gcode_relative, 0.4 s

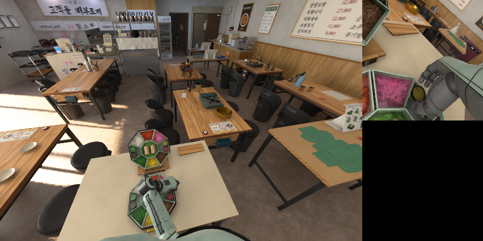R 315 326 865, 0 0 -100, 93 -38 0, 49, tips 19 22 149, 31 90 150, 8 90 150, -14 48 80. Base. Head 38 40. Camera 97 53 1764, 60 47 -64, 61 -79 0

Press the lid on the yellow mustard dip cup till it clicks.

G91 G1 X15.3 Y-5.6 Z9.4 A0.0 B0.0 C0.0 S48.7
